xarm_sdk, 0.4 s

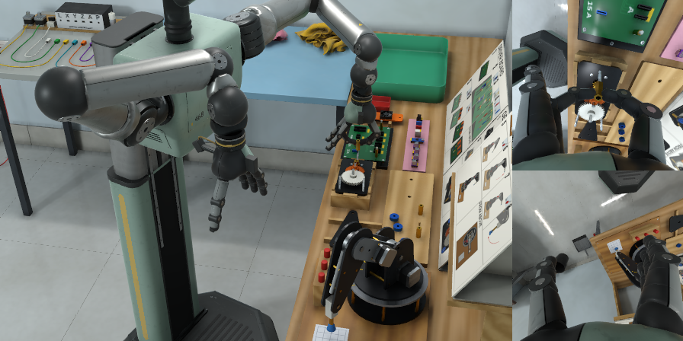R 399 -295 397, 1 -1 -100, 0 100 -1, 126, tips 0 -75 145, 23 74 147, 0 74 147, -23 74 147. L 331 434 104, -3 -4 -100, 90 44 -4, 5, tips 0 14 129, 23 -87 142, 0 -9 130, -23 -84 143. Camera 1134 -1301 1353, -46 68 -57, 84 54 -4
right.set_servo_cartesian([399.4, -295.0, 396.5, -179.7, 0.4, -180.0])
right.set_gripper_position(850)
right.move_thumb(0.0, -75.3, 145.1)
right.move_index(23.0, 73.7, 146.7)
right.move_middle(0.0, 73.7, 146.7)
right.move_ring(-23.0, 73.7, 146.7)
left.set_servo_cartesian([331.3, 434.2, 104.1, -177.7, 1.2, 115.9])
left.set_gripper_position(37)
left.move_thumb(0.0, 13.8, 128.7)
left.move_index(23.0, -86.6, 141.6)
left.move_middle(0.0, -9.4, 130.2)
left.move_ring(-23.0, -84.2, 143.0)

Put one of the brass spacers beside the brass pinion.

right.set_servo_cartesian([399.4, -294.9, 396.3, -179.7, 0.4, -180.0])
right.move_index(23.0, 73.6, 146.8)
right.move_middle(0.0, 73.6, 146.8)
left.set_servo_cartesian([330.6, 433.9, 97.6, -177.7, 1.2, 115.8])
left.set_gripper_position(0)
left.move_thumb(0.0, 2.8, 122.9)
left.move_index(23.0, -89.5, 139.2)
left.move_middle(0.0, 9.4, 117.5)
left.move_ring(-23.0, -87.9, 140.3)
